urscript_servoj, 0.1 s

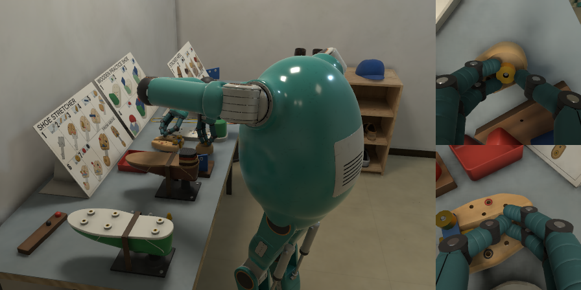R joints 64 13 -32 41 91 -69 13, 573 59 52, -2 80 -60, 100 3 0, 0, tips 0 -5 144, 12 3 146, -12 3 145. L joints 88 31 -86 101 -99 77 -100, 384 -1 59, 3 0 -100, -99 17 -3, 13, tips 0 15 145, 12 -16 147, -12 -14 147. Torso joints 487. Base. Camera -641 1038 834, 60 -64 -48, -73 -68 0
servoj([1.1153, 0.2326, -0.5566, 0.7155, 1.5945, -1.2060, 0.2201]) # right
rq_move(255) # right
set_thumb([0.000, -0.005, 0.144]) # right
set_index([0.012, 0.003, 0.146]) # right
set_middle([-0.012, 0.003, 0.145]) # right
servoj([1.5360, 0.5416, -1.4973, 1.7672, -1.7287, 1.3421, -1.7509]) # left
rq_move(229) # left
set_thumb([0.000, 0.015, 0.145]) # left
set_index([0.012, -0.016, 0.147]) # left
set_middle([-0.012, -0.014, 0.147]) # left
set_torso([0.487])
set_base([0.000, 0.000, 0.0000])

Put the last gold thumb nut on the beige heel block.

servoj([1.1147, 0.2321, -0.5581, 0.7127, 1.5923, -1.2064, 0.2200]) # right
set_thumb([0.000, -0.004, 0.143]) # right
set_index([0.012, 0.002, 0.146]) # right
set_middle([-0.012, 0.003, 0.146]) # right
servoj([1.5510, 0.5556, -1.5158, 1.7729, -1.7158, 1.3096, -2.2351]) # left
rq_move(255) # left
set_thumb([0.000, 0.011, 0.144]) # left
set_index([0.012, -0.012, 0.144]) # left
set_middle([-0.012, -0.013, 0.146]) # left
set_base([0.000, 0.000, -0.0003])
